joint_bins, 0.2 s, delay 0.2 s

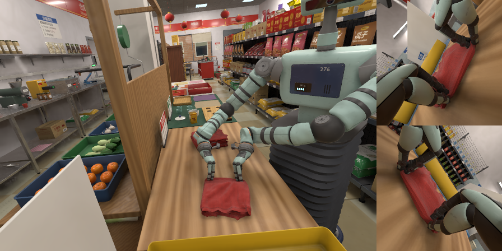R joints 29 36 -28 79 102 -47 -53, 544 -162 839, 31 28 -91, 40 83 39, 0, tips 13 30 105, 18 43 106, 3 43 106. L joints 66 -6 -88 64 52 -126 150, 466 -75 839, 31 29 -91, -89 -26 -39, 0, tips 13 -32 106, 19 -42 106, 2 -40 106. Torso joints 297. Base. Camera 941 312 1333, -51 -77 -37, -81 58 -10

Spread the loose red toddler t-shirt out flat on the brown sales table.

132 132 125 133 124 125 140 0 128 128 128 128 128 128 128 128 128 132 134 131 140 135 124 130 0 128 128 128 128 128 128 128 128 128 128 128 128 128
